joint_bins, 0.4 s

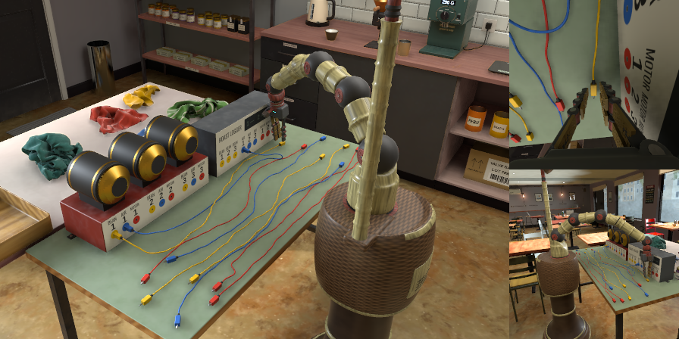R joints 29 51 23 50 -12 52 73, 703 -418 52, -2 -17 -98, 100 -7 -1, 24. Torso joints 307. Base. Camera -507 1333 1135, 53 -68 -51, -78 -62 1

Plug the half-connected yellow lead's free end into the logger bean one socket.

128 130 128 127 128 127 128 47 128 128 128 128
